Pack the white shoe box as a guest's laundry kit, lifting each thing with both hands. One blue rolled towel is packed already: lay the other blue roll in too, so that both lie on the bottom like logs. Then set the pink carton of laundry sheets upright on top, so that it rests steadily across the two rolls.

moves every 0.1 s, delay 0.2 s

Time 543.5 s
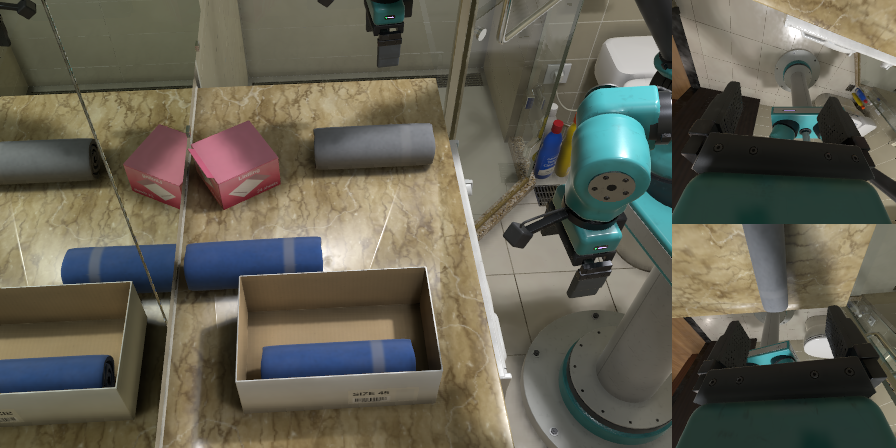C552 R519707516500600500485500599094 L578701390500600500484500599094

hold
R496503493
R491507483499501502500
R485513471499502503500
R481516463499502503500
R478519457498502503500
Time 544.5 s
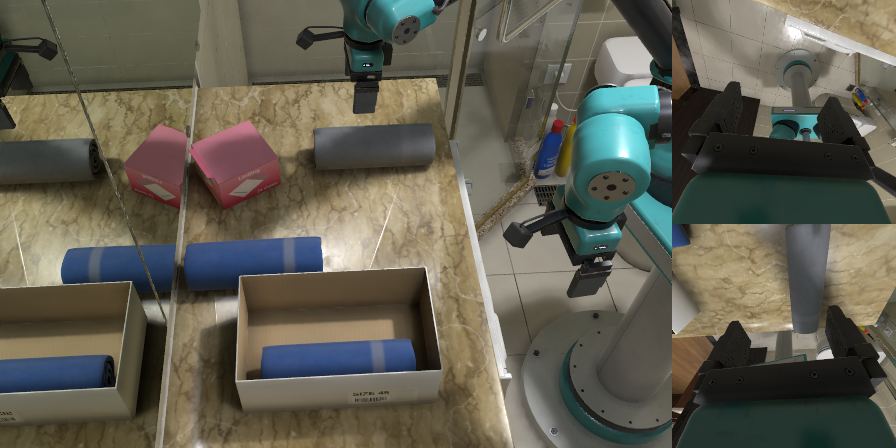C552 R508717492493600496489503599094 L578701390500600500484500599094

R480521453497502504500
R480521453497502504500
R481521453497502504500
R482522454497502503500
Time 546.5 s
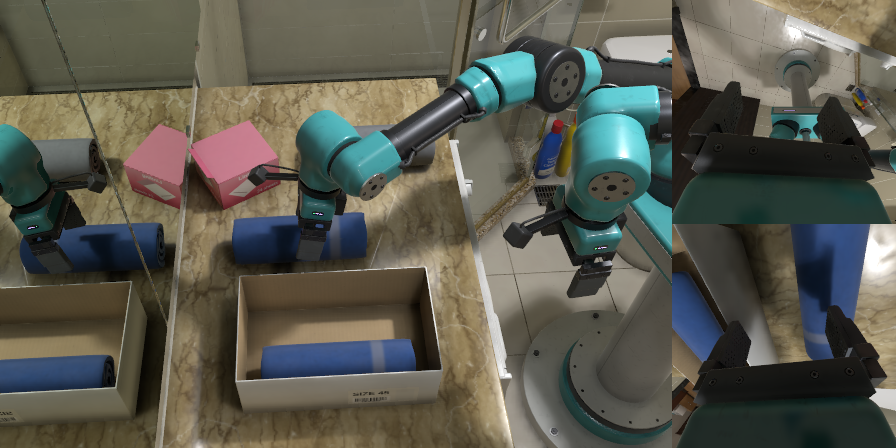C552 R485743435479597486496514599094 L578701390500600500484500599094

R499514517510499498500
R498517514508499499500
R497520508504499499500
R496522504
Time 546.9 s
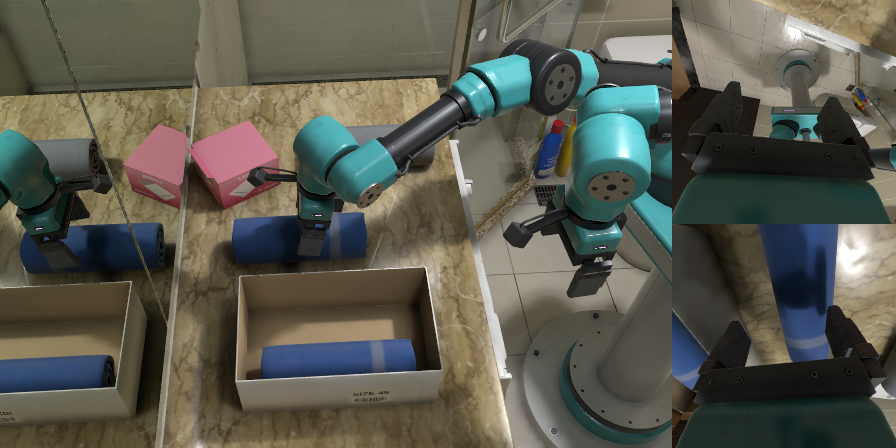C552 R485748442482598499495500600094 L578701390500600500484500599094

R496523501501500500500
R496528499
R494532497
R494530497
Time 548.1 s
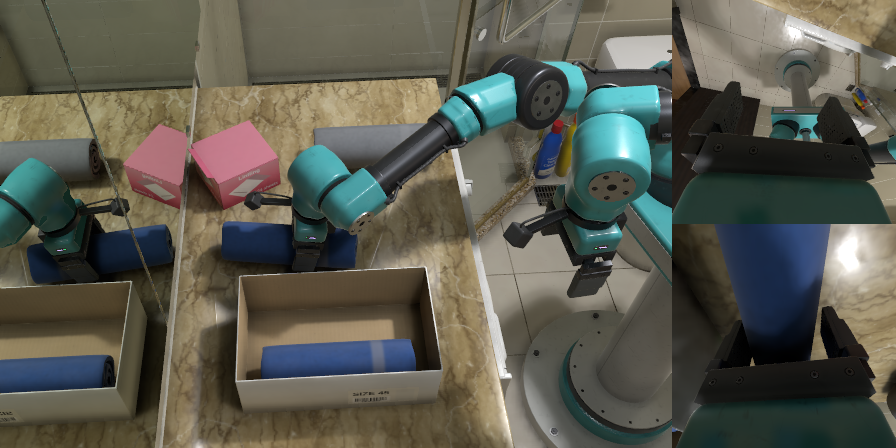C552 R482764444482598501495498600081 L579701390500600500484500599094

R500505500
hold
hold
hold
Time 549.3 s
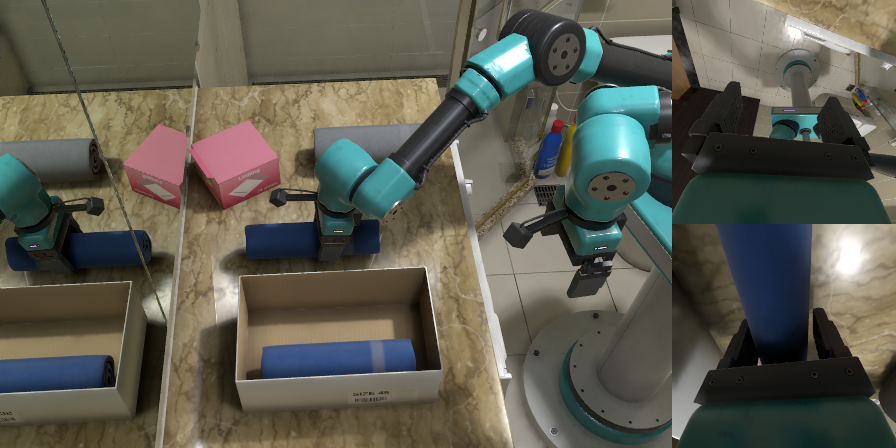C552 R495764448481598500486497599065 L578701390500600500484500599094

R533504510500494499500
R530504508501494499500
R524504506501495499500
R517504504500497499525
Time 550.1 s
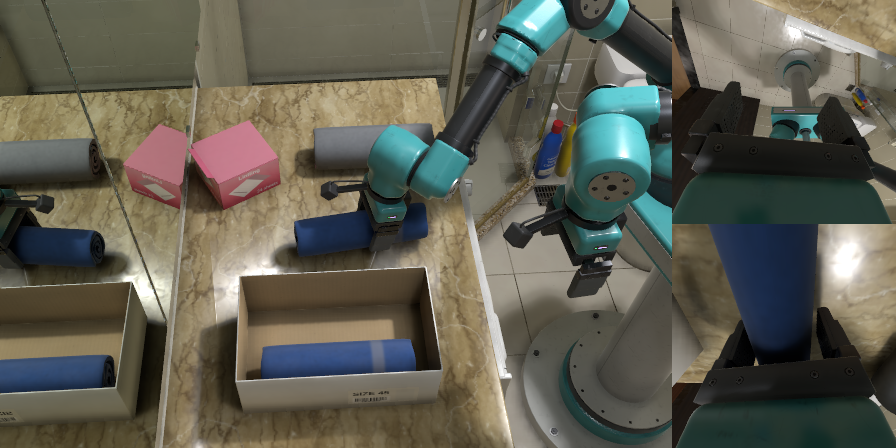C552 R515764454483598497474498597078 L578701390500600500484500599094

hold
hold
R499498500
R499496500
R500496500
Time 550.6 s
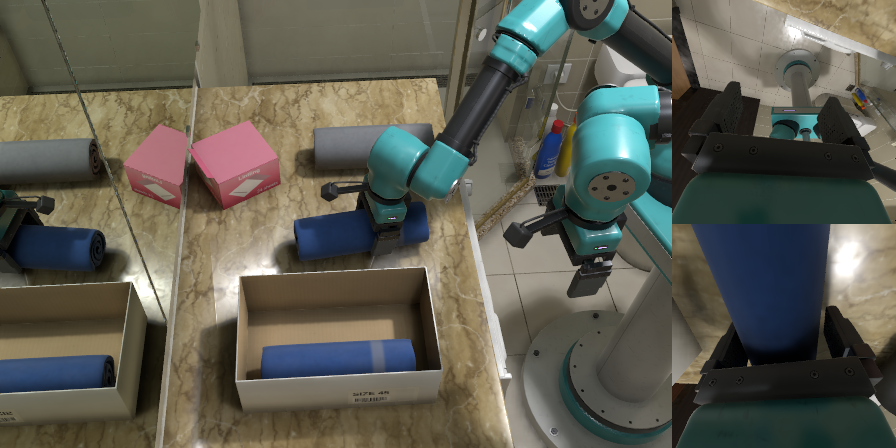C552 R515765454483598497474498597091 L578701390500600500484500599094

hold
hold
hold
R501491500
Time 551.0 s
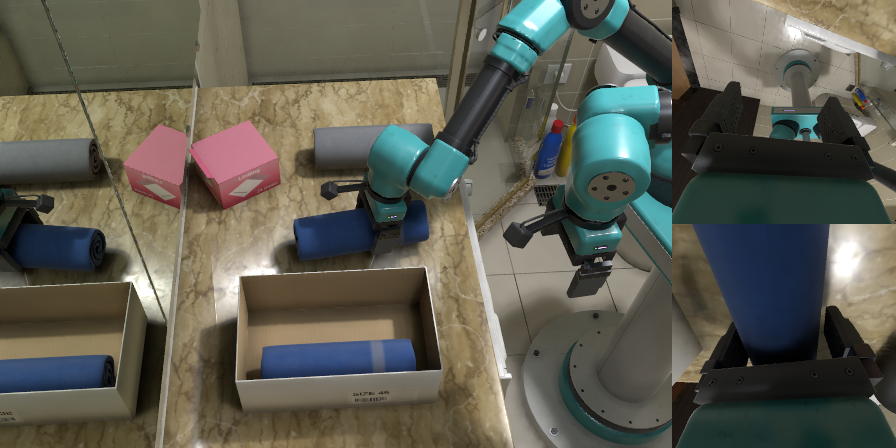C552 R515764454483598498474498597091 L578701390500600500484500599094

R502483500
R504477500
R504474501
R503482501
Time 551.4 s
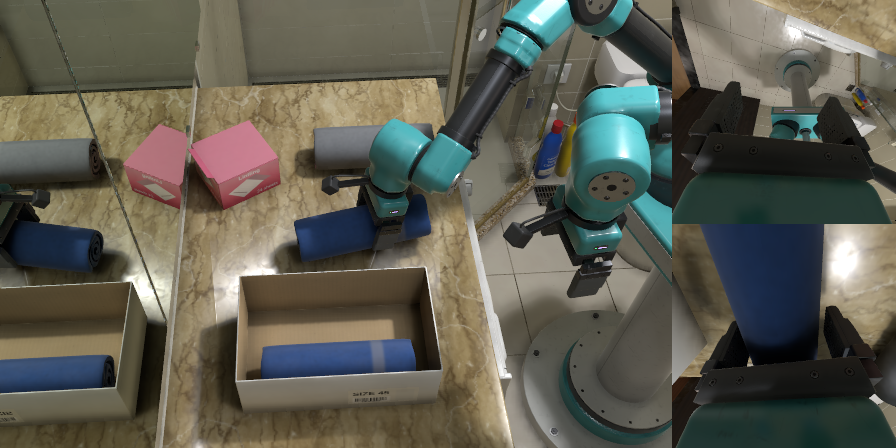C552 R515760454483598497474498597090 L578701390500600500484500599094

hold
R500501499500499500500
hold
R500500500
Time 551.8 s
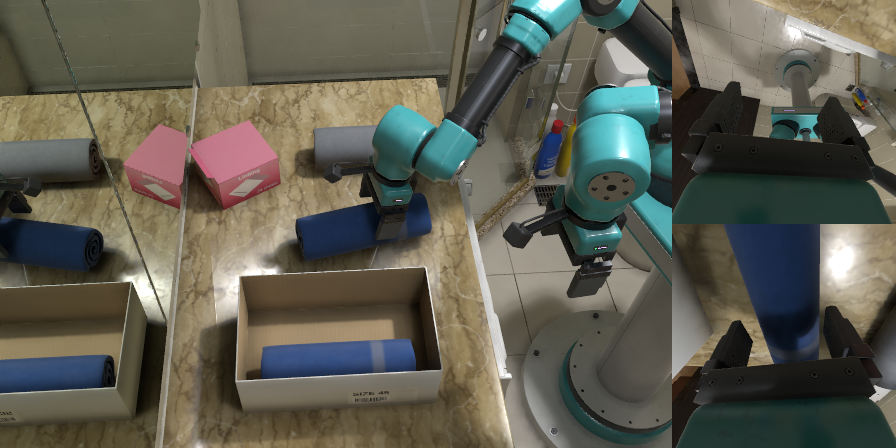C552 R516753454482598497474498597090 L578701390500600500484500599094

R500500500
hold
hold
hold
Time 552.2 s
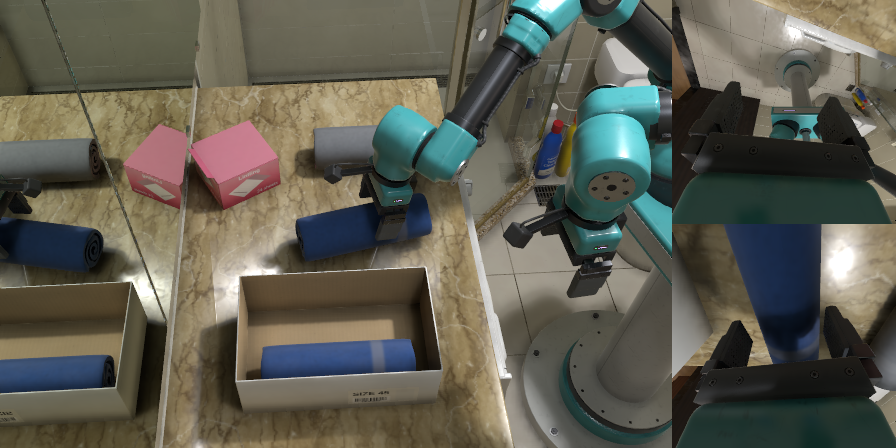C552 R516754454482598497473498596090 L578701390500600500484500599094

hold
hold
hold
hold
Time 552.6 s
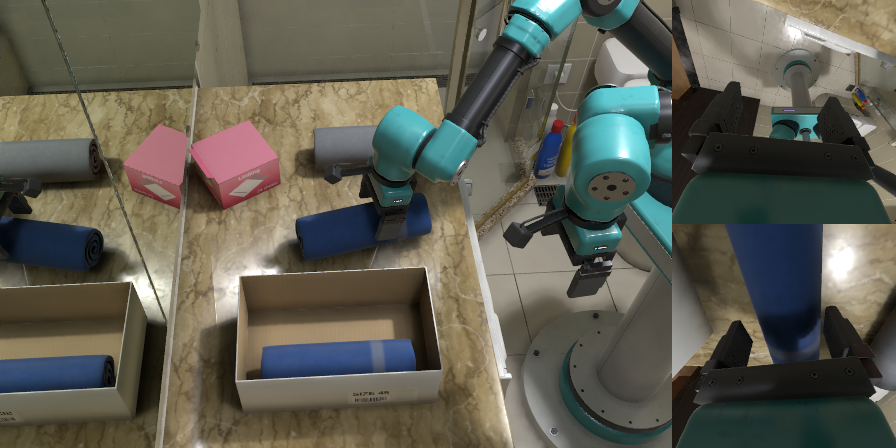C552 R516754454482598497473498596090 L578701390500600500484500599094

hold
hold
R502493501 L499500501
R504485501499498499472 L498501502
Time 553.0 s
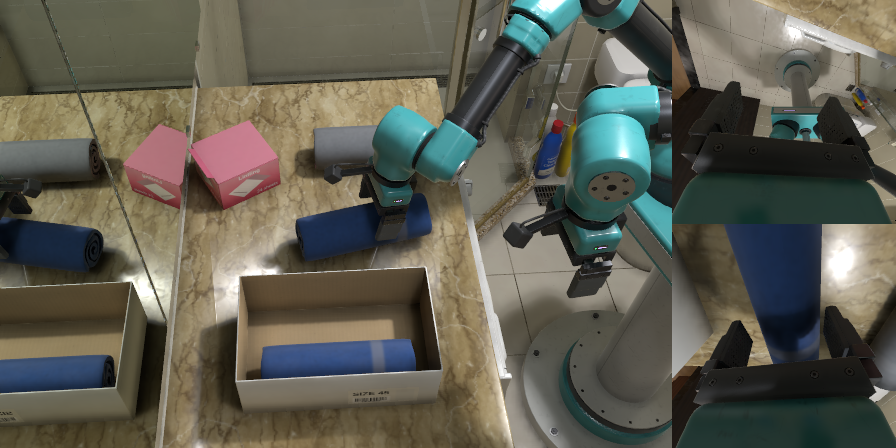C552 R516754454482598497473498596090 L578701390500600500484500599094

R509482503498495498500 L495503505501500501500
R513484505497492497500 L491505508502500501500
R517487508496489496500 L488507513503500502500
R520491509494486496500 L485509516503500502500
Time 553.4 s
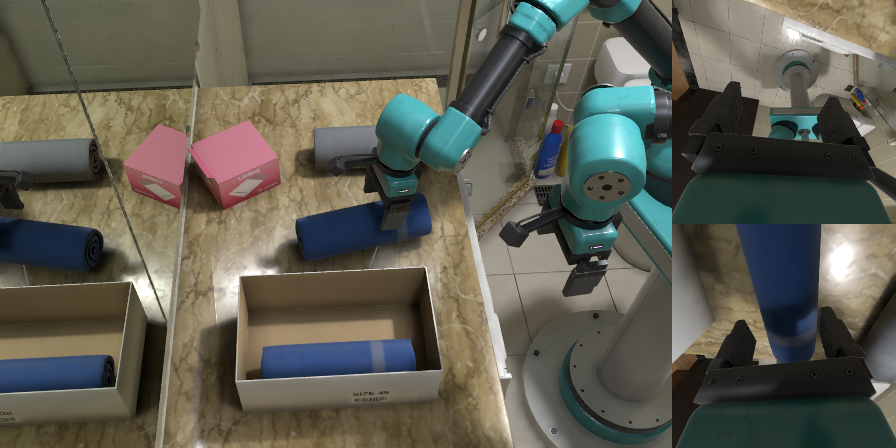C552 R519748455484599495469500595075 L577702392499600501484499599094

R521494509493484496500 L483510518503499502500
R520496508493484496500 L482512518503499502500
R520496507492485497500 L482512518504500503500
R520496507491485498500 L482513519504500503500
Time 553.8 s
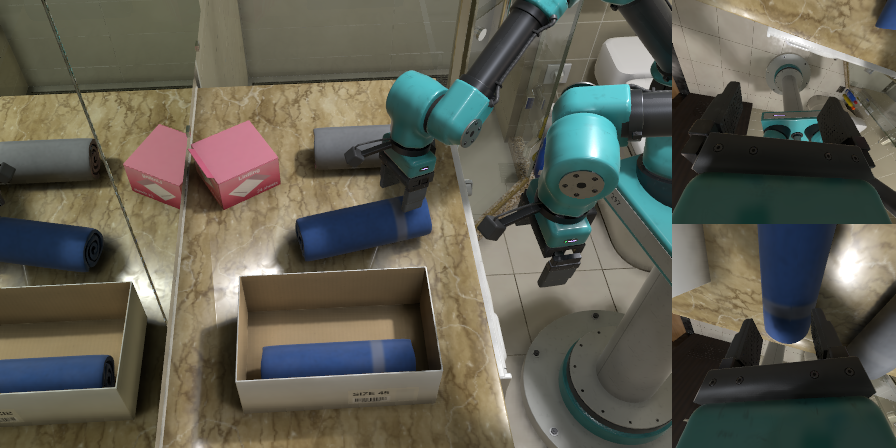C552 R528744458492598483449511586062 L570706398496600506483494598094

R519496506491485499500 L483513519503499502500
R518497506491484500500 L482514520503499502500
R517497505490485501500 L482514520504499503500
R517497504489486502500 L481515521504499502500
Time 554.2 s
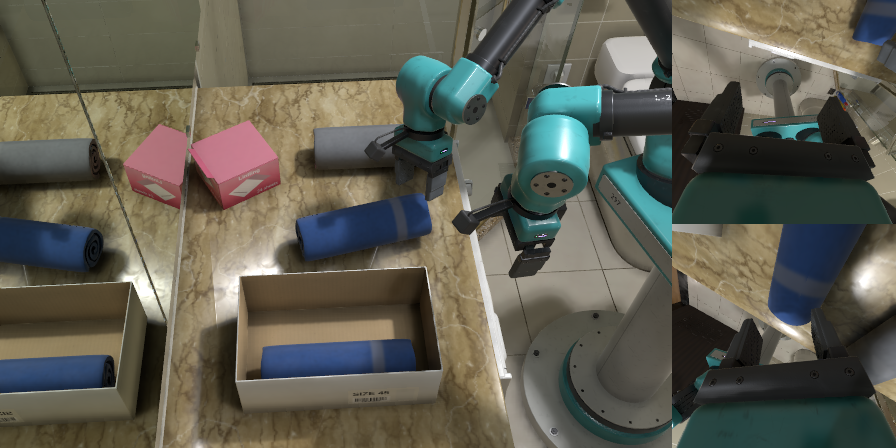C552 R536743461500595470432522570062 L562712407493599511483488598094

R516497503490486503500 L482515521504499502500
R515497503490486504500 L482516521504499502500
R514497503489487505500 L482516521504499503500
R513498503488487506500 L481517522504499502500
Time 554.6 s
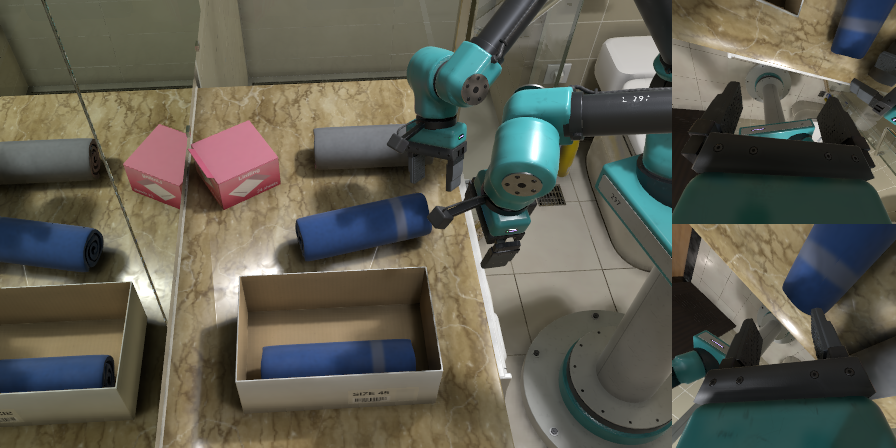C552 R543741463504590456418528549062 L554718415490598516482482597094

R512498502489488507500 L482517522504498502500
R512498501489489508500 L482516522504498502500
R512498501489490510500 L481517523504499502500
R510498501490491511500 L481517523504499502500
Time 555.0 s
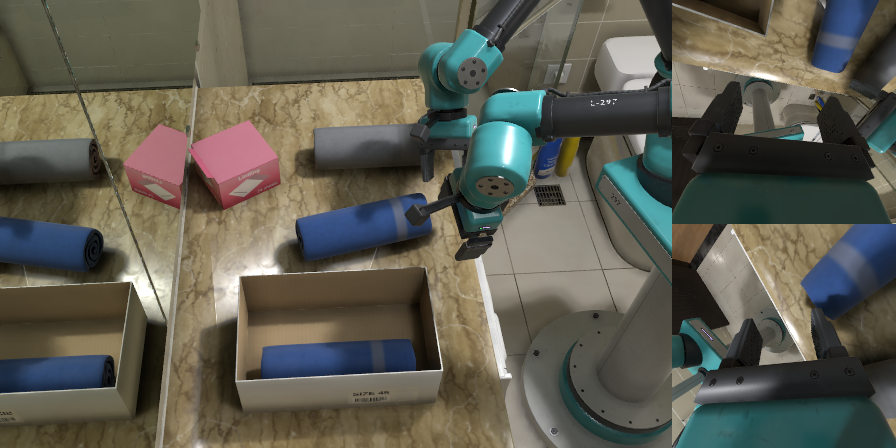C552 R549741464505582442408526529062 L546725425486597522480476595094

R509498501490491511500 L481517523504498503500
R509499501490492512500 L481518523504498503500
R508500501491493514500 L480518524504498502500
R508500501493494515500 L480517524504498502500
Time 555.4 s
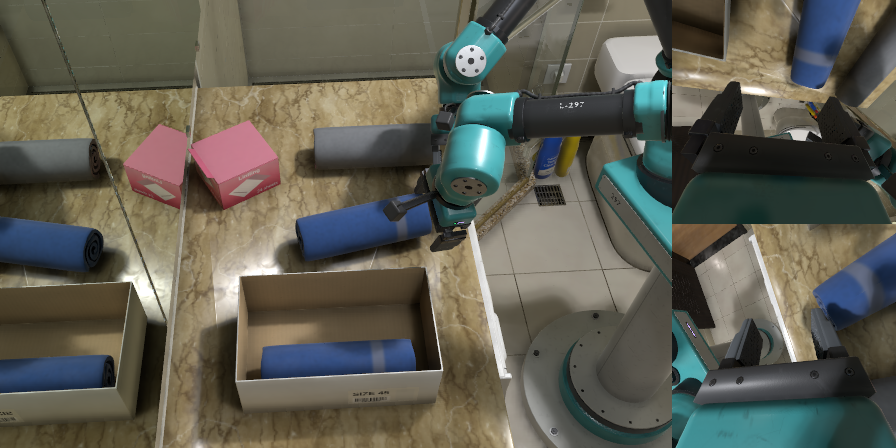C552 R553740464501572431402513512062 L537733435482595527479470593094

R508501502494495515500 L480518524504498502500
R508500502494496515500 L481516523504498502500
R506501502496496513500 L483514520504498501500
R505501502497497510500 L488510515503498501500
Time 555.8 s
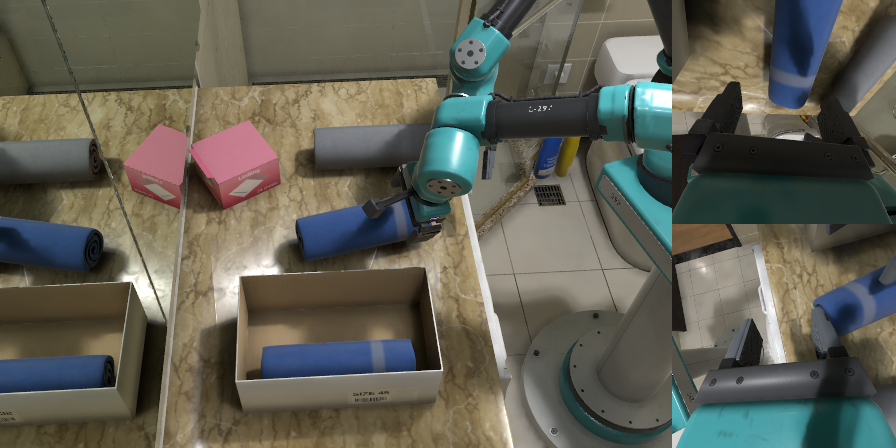C552 R557740465491563423400491504062 L529740445479593532477464590094

L493506508
hold
R501500499500500501500
R501500500
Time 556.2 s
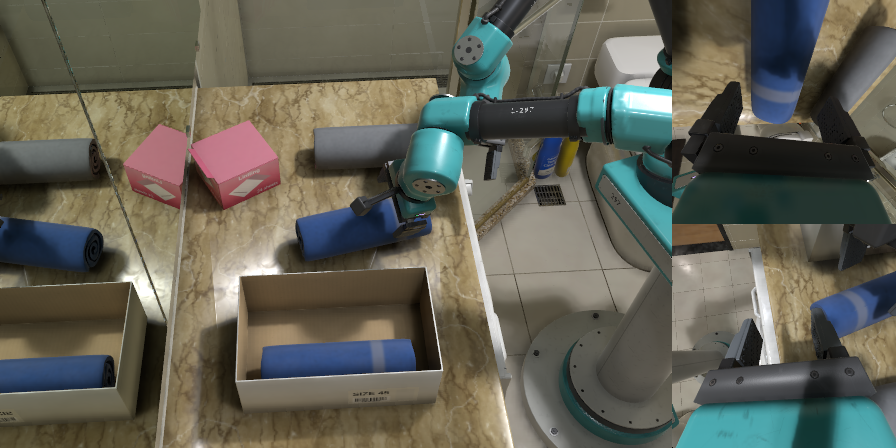C552 R559740465487559420402480501062 L524744451477591534476461589094

hold
R499501500 L500501500
R498505498 L500504500
R496510496 L500509500
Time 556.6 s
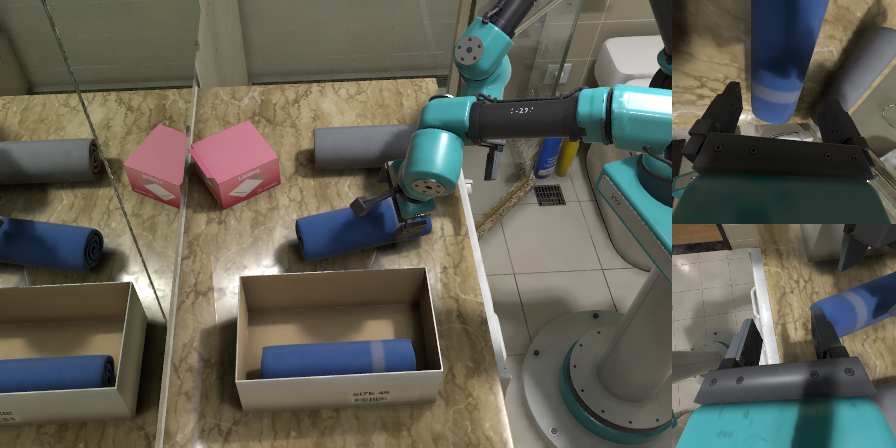C552 R559740465486559420402479502062 L524744451477591534476461589094

R494514494 L499514501
R493517493 L499517502
R493517494 L498518503
R494517495 L497519505
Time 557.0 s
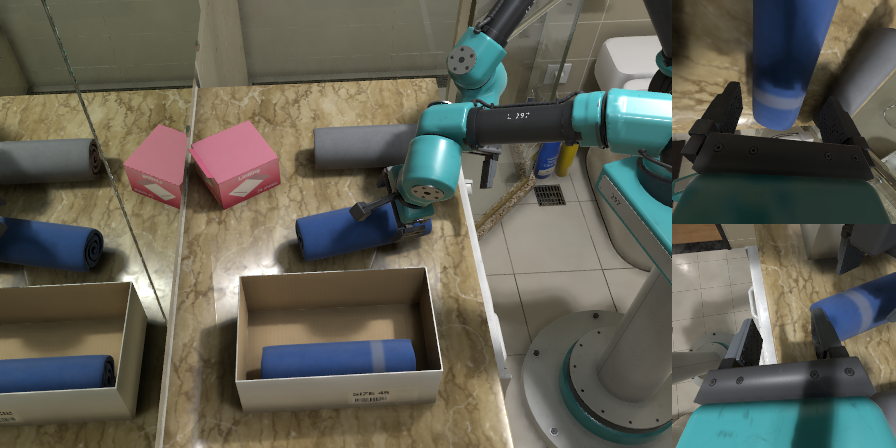C552 R557745463486559420402479501062 L524748451477591534476461589094

R495517495 L496520507
R496517495 L495520507
R497516495 L495519507
R497515496 L496519507
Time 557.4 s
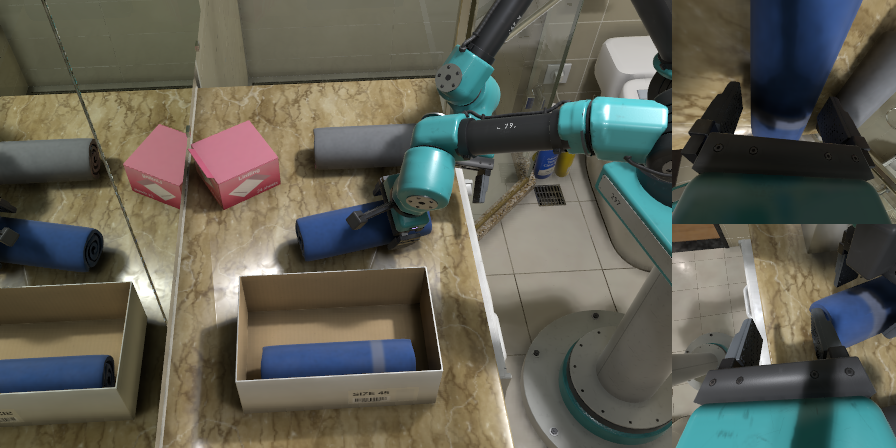C552 R554752461486559420402479501062 L522757453477591534476461589094

R497512496 L496517506
R497509497 L497512504
R496505498 L499509502
R496502499 L499507502500500501460
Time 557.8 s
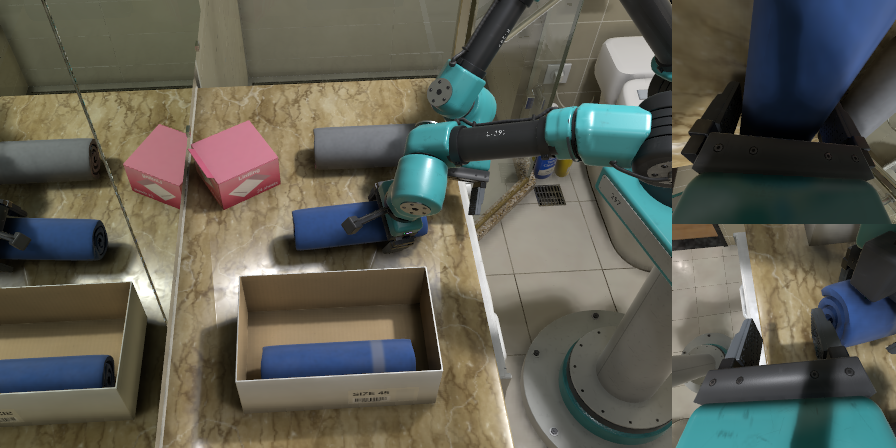C552 R553758459486559420402479501062 L521763456477591535476460589094

R496500499 L499504501500500501500
R495500499
R494500499
R494500499
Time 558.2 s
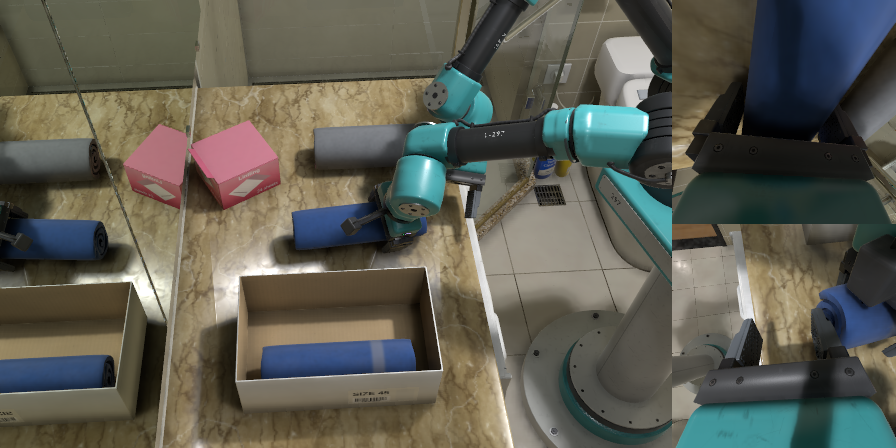C552 R551759458486559420402479501062 L520764456478591535476460588087

R494500498
R495500498
hold
hold
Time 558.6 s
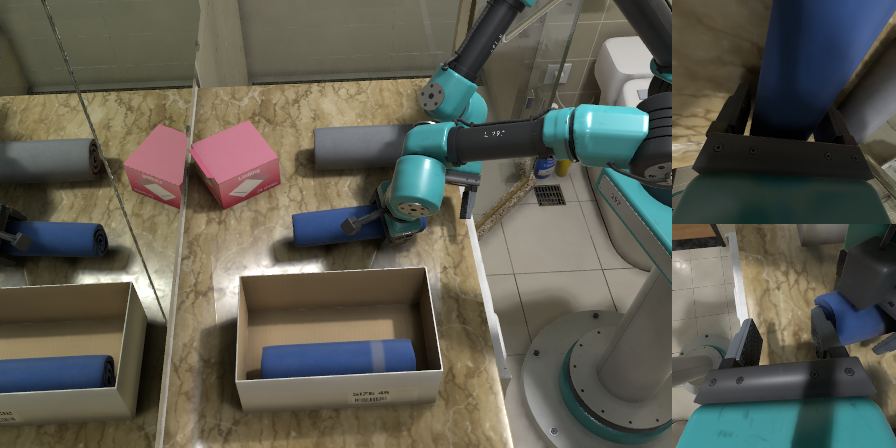C552 R549759458486559420402479501062 L521763456478591535476460588073

hold
hold
R497500499
R494500499
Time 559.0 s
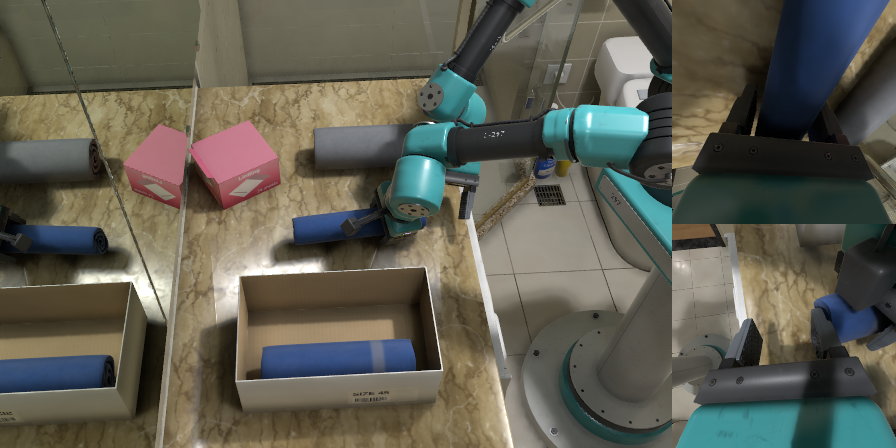C552 R548759458486559420402479501062 L521763456479591536475460588062

hold
R496501499500500500500 L500507501498500502492
hold
hold
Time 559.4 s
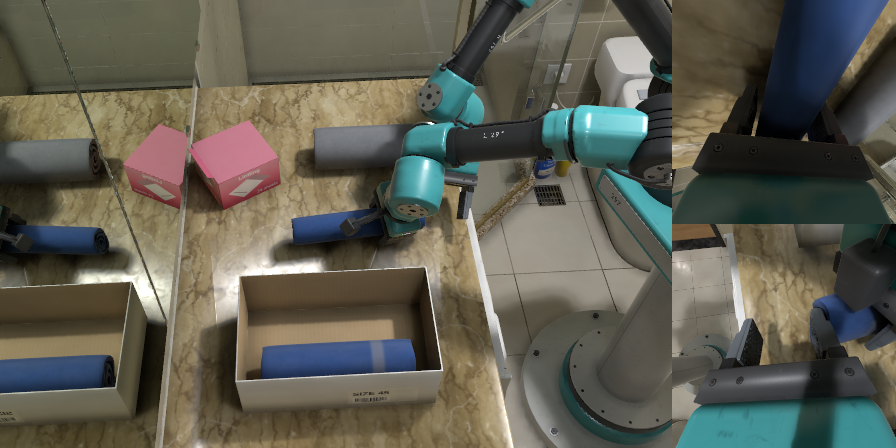C552 R548759457486559420402479501060 L520763456479591536475460588060

R497501499
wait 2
R496500499 L500504501
R495498499 L500500500
R494495498 L500495500
R494491497 L501488499
R494487497 L502483499500501501500
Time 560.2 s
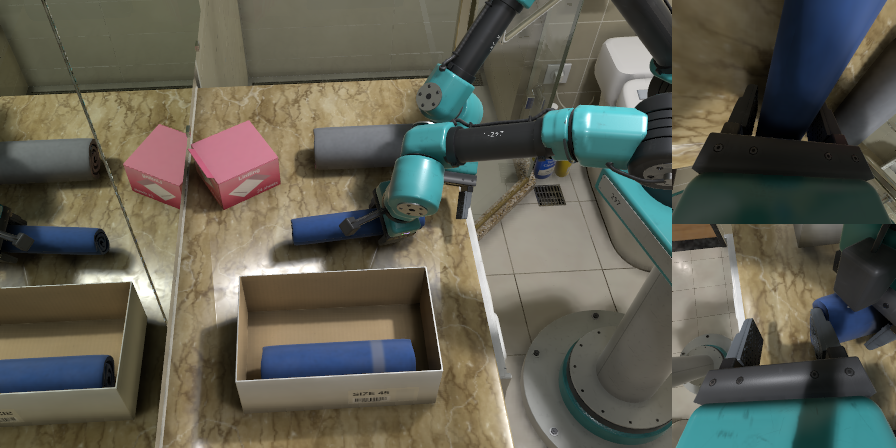C552 R547759457487559420402480501060 L520763456478591535476460588059

R494485497 L502480499
R495487496 L502481500
R496491497 L502484501
R497496497 L502489501
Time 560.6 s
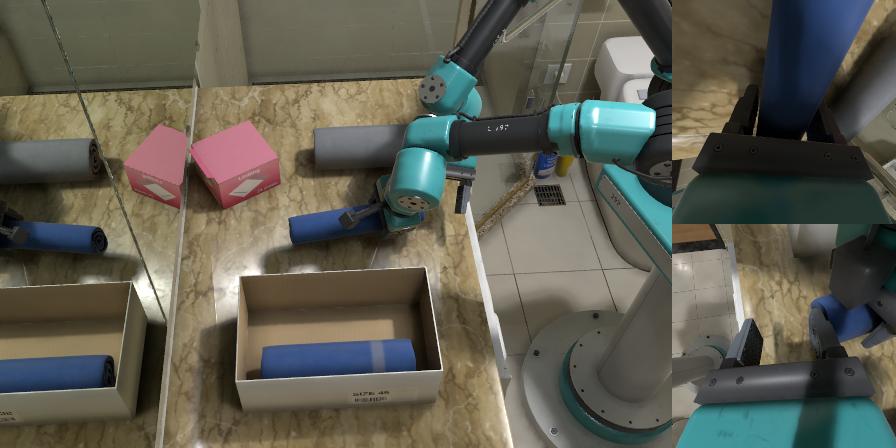C552 R546753457486559420402479502060 L519757455477591534477460589058

hold
hold
hold
R497495497 L503489501500499499490
R497487495 L503482500
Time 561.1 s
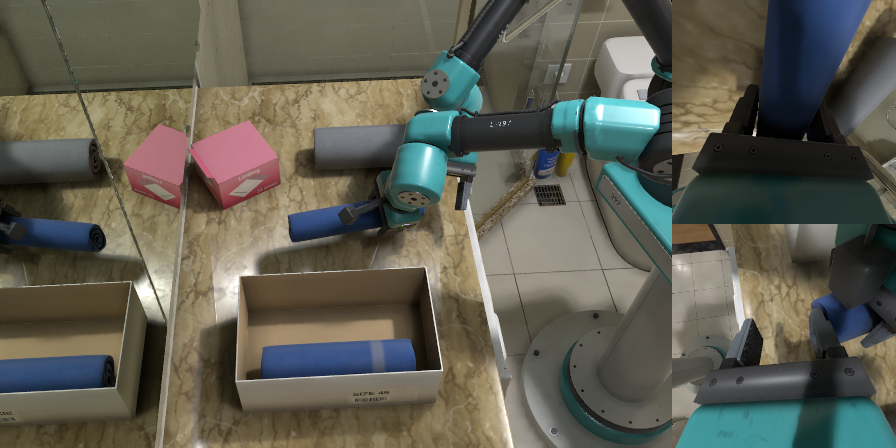C552 R546751456486559420402479502060 L519755455477591534478461589058

R496480492 L503475498501500499500
R495475489500500499500 L502471495501501499500
R495472483 L501468490500502499500
R494472476500501499500 L500468484500503500492
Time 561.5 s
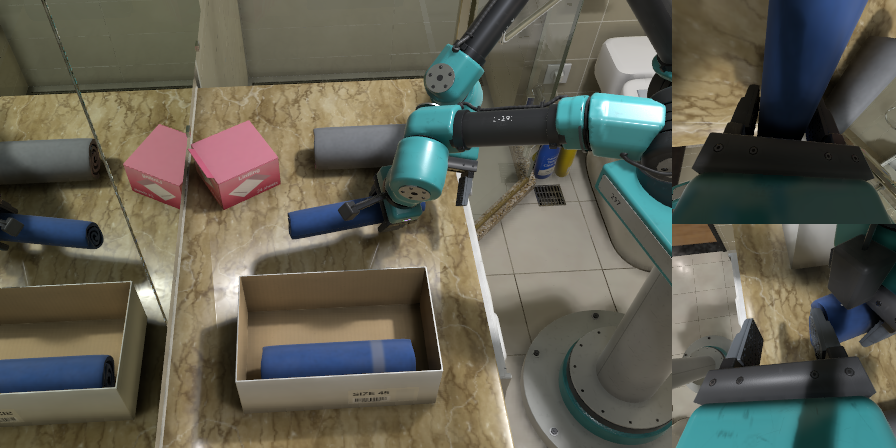C552 R546746455486559421402479502060 L519750453477591534477461589056

R492473468501501499500 L499470477501503500500
R492476463501501499500 L499474472501503500504
R491481458500501500500 L498479468501504500500
R490486456500501500500 L498484466500504499500
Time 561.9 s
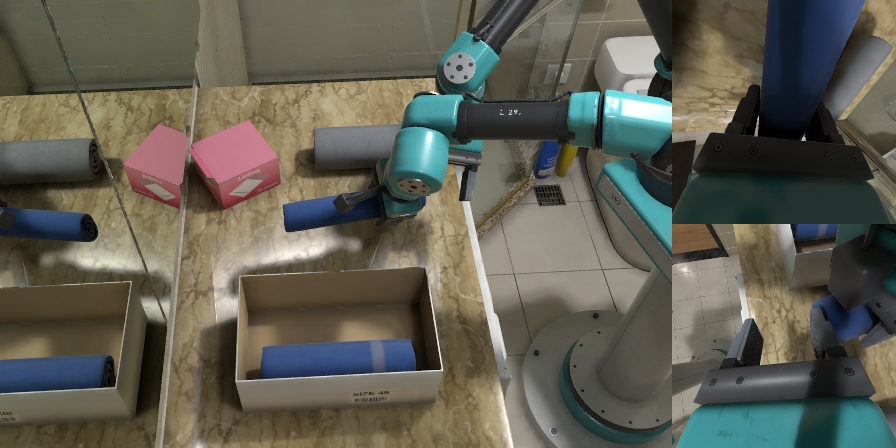C552 R545734447486561422402482504059 L518738446479591535481461590055

R490491453500501500500 L498489463500504499500
R490495453500501500500 L498493463501503500500
R490497452500501500500 L498496462501503500500
R489499452500501501500 L497497462500503500500
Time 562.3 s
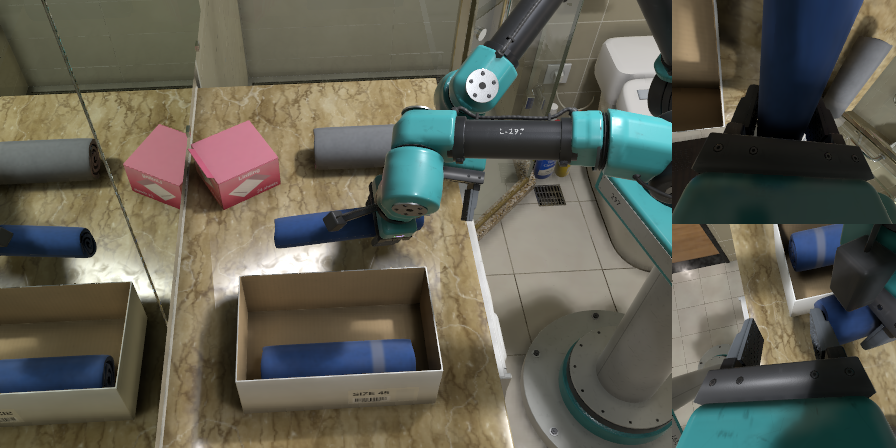C552 R542727430485563423401485506059 L516732430482591537488461591056

R490500455500501501500 L498498464500502500500
R490500460 L498498469500501500500
R491499469499500501500 L499498477500501500500
R492500476 L500498483
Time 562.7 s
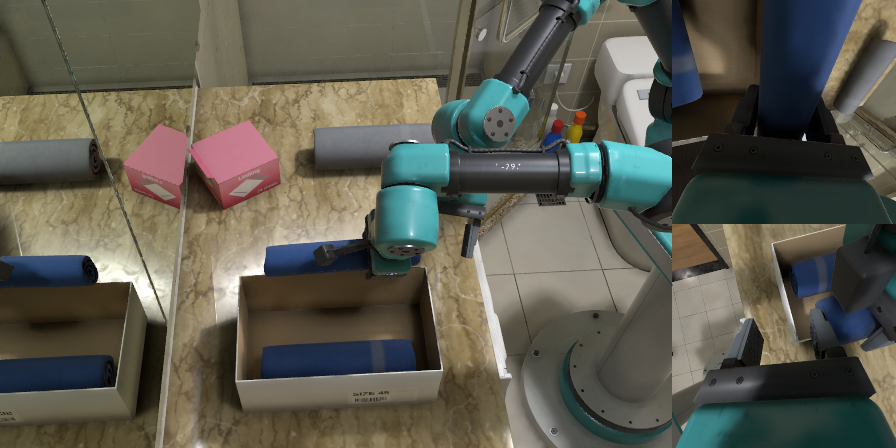C552 R540727411485564425401487509059 L514732413484591538493460592056

R494499486 L501498493
L502498499501499500500
hold
hold
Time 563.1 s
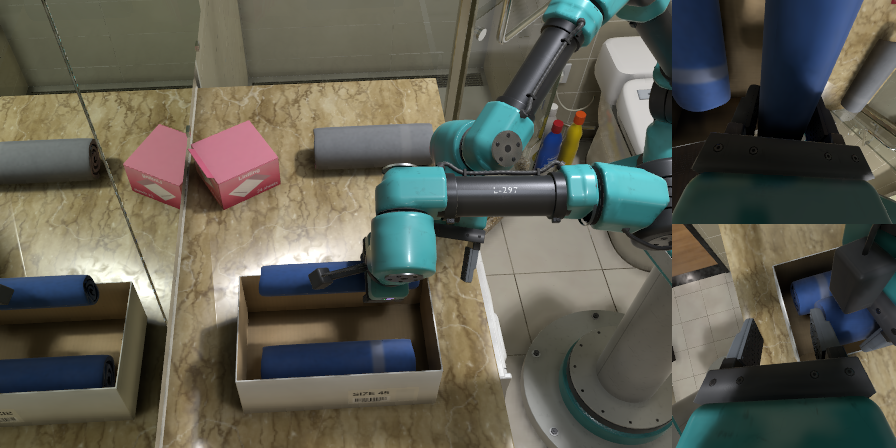C552 R539727402485565425401488510059 L513732404485591538495460592055

R495505497 L503503503500499499500
R495511497 L503509503
R495517498 L503516503501499498500
R495520498 L503520503501499497500
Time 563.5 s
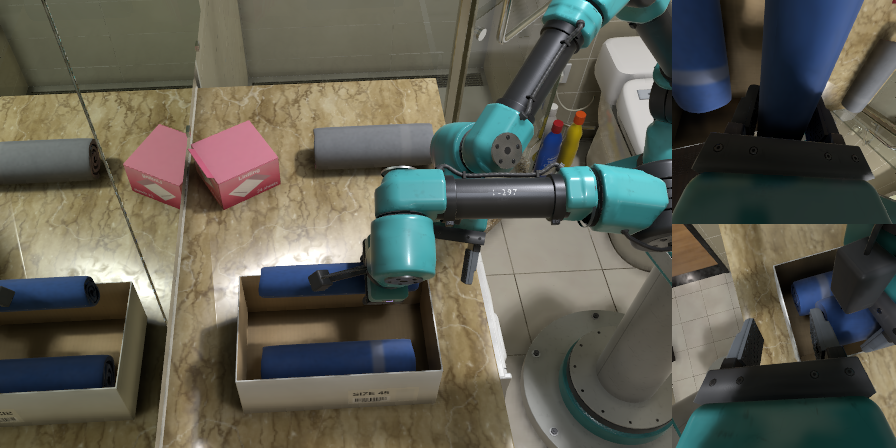C552 R539728402485565425401488510059 L513734404485591539496460592055

R495524498 L503524503501499495500
R496524498 L504525504500499494500
R496523498 L504524503500499494500
R495520497 L503521503501499494500
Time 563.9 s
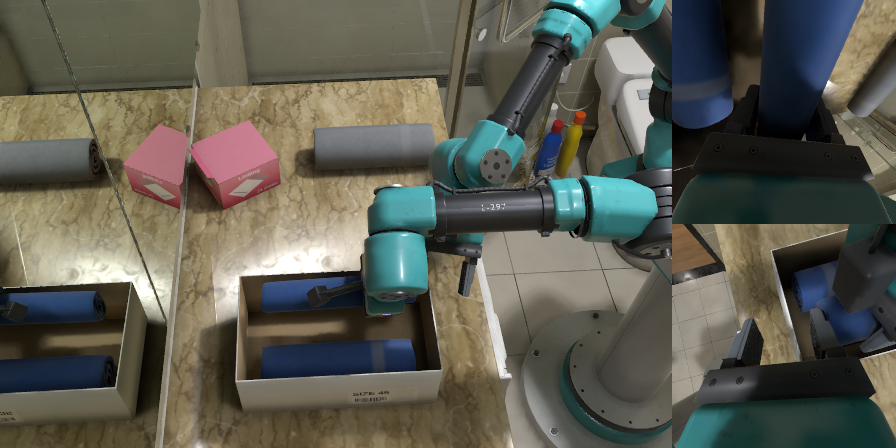C552 R539738402485565425401488510059 L513743404489591539494460592056

R495517497 L503518503501499494500
R496513498 L503514503501499495500
R496510498 L502509503
R495507497 L502506503500499498533
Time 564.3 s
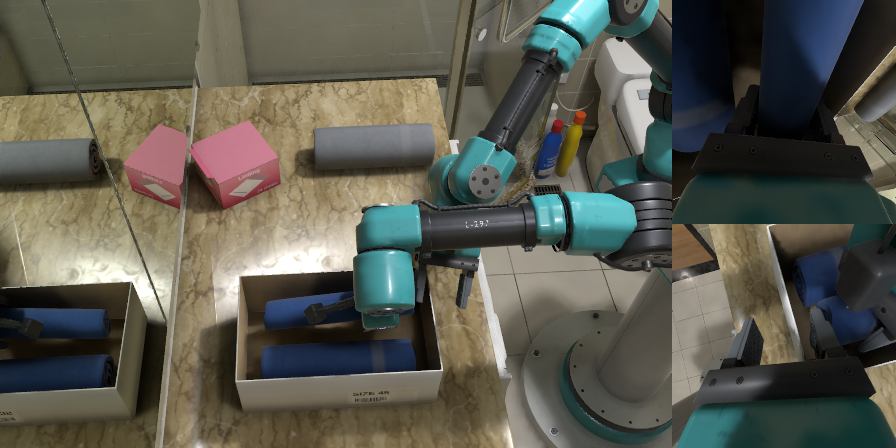C552 R539746402485565425401488510059 L514753404497592539491461591056

R496502498
R497501498
hold
hold
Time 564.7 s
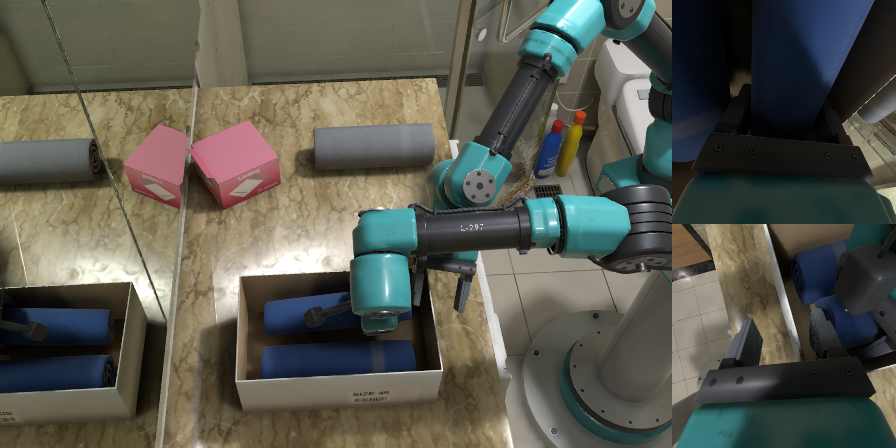C552 R538748402484564425401487510061 L514755405499592539490461591071

hold
hold
hold
hold
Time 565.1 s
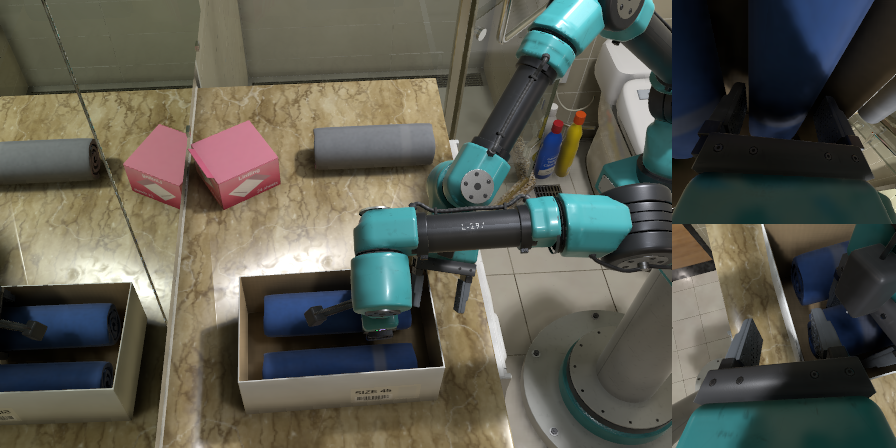C552 R538748401484564424401486509062 L514755405499592539490461592085

R502499500
R505499500
R507499500 L500499500
R506499500
